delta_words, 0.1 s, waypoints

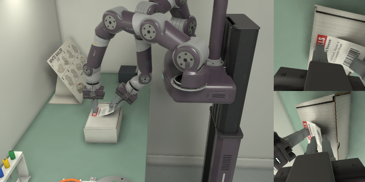R -126 687 1099, -68 73 3, 73 68 -5, 16. L -217 707 1102, -3 100 0, 100 3 -6, 0. Base. Camera 1650, -1 48 88, 100 2 0

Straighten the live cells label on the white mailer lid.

R right 4 up 2 tipright 1 L down 1 tipaway 0 open 1 B501500500
